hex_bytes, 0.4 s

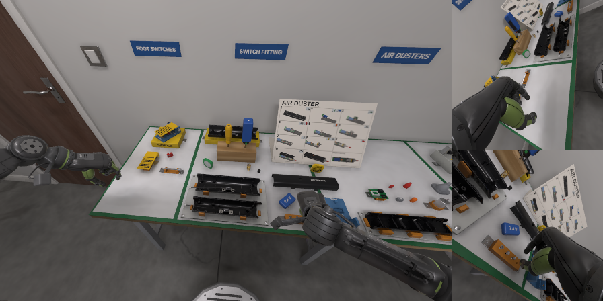R 282 567 265, 38 93 4, 6 -7 100, 5, tips 15 32 125, 16 61 126, 6 44 74, -10 40 66, -21 39 59. L -410 495 350, 0 100 0, -81 0 -59, 18, tips 15 -24 124, 15 -70 125, 6 -43 74, -10 -40 66, -22 -39 60. Base. Camera 636, 0 70 71, 100 0 0

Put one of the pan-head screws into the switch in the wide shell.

8577DB8C07FF7EB83AF2680080080080080080080F8007FF800800800800800800800801800800800800CF8800800800800800800800800800800800800800800800800800800
